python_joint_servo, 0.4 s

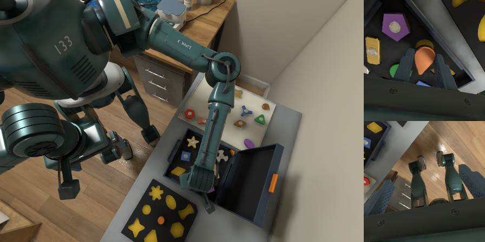R joints 101 14 -80 105 -76 99 -87, 352 9 293, 0 0 -100, 0 -100 0, 110. L joints 80 38 -98 81 84 -75 25, 523 215 55, 0 0 -100, -34 -94 0, 34. Torso joints 411. Base. Camera 517 155 731, -32 18 -93, 47 88 1
right.servo_j([1.760, 0.250, -1.392, 1.840, -1.331, 1.735, -1.515])
right.gripper.move(0.110)
left.servo_j([1.403, 0.665, -1.707, 1.419, 1.474, -1.312, 0.428])
left.gripper.move(0.034)
torso.move(0.411)
base.move(0.000, 0.000, 0.000)

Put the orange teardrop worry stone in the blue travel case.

left.servo_j([1.370, 0.652, -1.710, 1.392, 1.456, -1.283, 0.430])
left.gripper.move(0.000)
